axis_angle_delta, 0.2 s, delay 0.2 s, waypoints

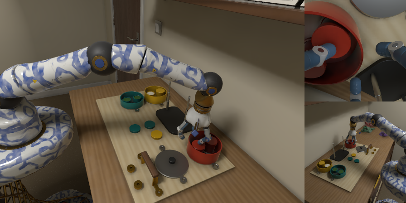R 647 -234 86, 5 14 -99, -24 96 12, 62, tips 0 -37 145, 34 20 147, -35 20 147. Base. Camera 242 -639 589, 39 74 -54, 90 -44 5

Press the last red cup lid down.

position: -2.3 2.2 2.0; rotation: 0.89 0.44 0.09 1.5; gripper: 7.2; thumb: 0.0 -1.1 0.3; index: 0.1 0.0 0.0; middle: -0.2 0.1 0.0
base: 0.0 0.0 0.0
